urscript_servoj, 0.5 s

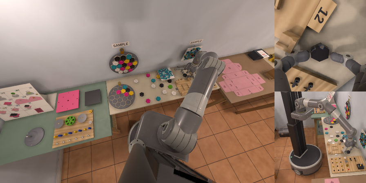R joints 13 73 3 52 -19 62 -91, 773 -145 13, 2 2 -100, 45 89 2, 47, tips 0 -36 158, 30 125 157, 0 34 160, -30 122 159. Torso joints 830. Base. Head 19 64. Camera -1 176 878, 41 14 -90, 32 -95 0
servoj([0.2346, 1.2828, 0.0573, 0.9154, -0.3367, 1.0900, -1.5872])
rq_move(177)
set_thumb([0.000, -0.036, 0.158])
set_index([0.030, 0.125, 0.157])
set_middle([0.000, 0.034, 0.160])
set_ring([-0.030, 0.122, 0.159])
set_torso([0.830])
set_base([0.000, 0.000, 0.0000])
set_head([0.3268, 1.1214])

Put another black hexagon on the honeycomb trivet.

servoj([0.2366, 1.2964, 0.0583, 0.8945, -0.3408, 1.1127, -1.5981])
rq_move(188)
set_thumb([0.000, -0.033, 0.158])
set_index([0.030, 0.124, 0.157])
set_middle([0.000, 0.029, 0.160])
set_ring([-0.030, 0.125, 0.157])
set_head([0.3251, 1.1203])
